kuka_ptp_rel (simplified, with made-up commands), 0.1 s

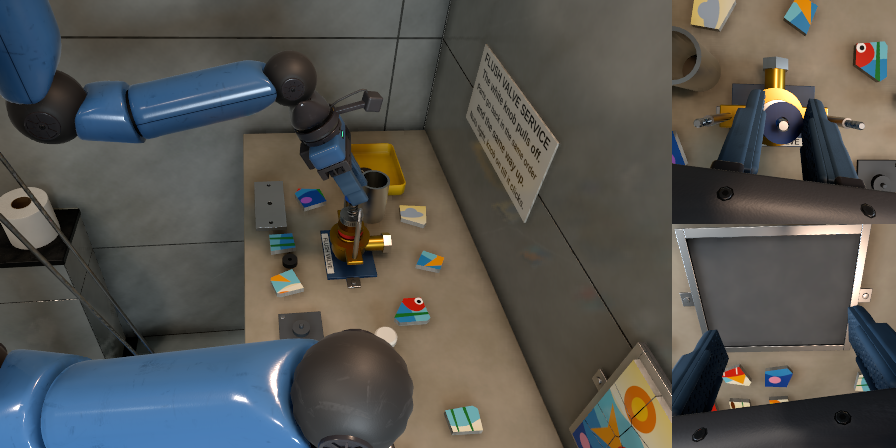R joints 24 -11 125 0 -114 -24, 327 -324 198, 0 0 -100, 0 100 0, 94. L joints -5 -4 106 6 -72 168, 513 152 159, 48 -15 -87, -29 -96 0, 30. Torso joints 827. Base. Camera 253 -473 722, 25 68 -69, 96 -29 6

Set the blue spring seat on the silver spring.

L: PTP_REL {A1 0.04, A2 0.04, A3 -0.60, A4 0.07, A5 0.45, A6 -0.10}
L: GRIP(42.4)
